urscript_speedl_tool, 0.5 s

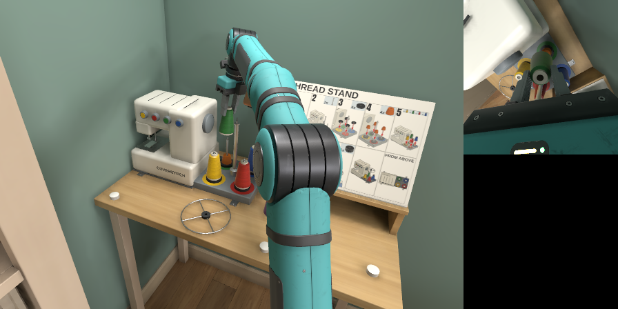R 5 383 934, -15 99 5, 74 7 67, 35. Base. Camera 632, 2 51 86, 100 -4 0

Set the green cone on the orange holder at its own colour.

speedl(in_tool([-0.002, 0.000, 0.006, -0.03, 0.00, 0.00]), a=5)
rq_move(188)
set_base([0.000, 0.000, 0.000])
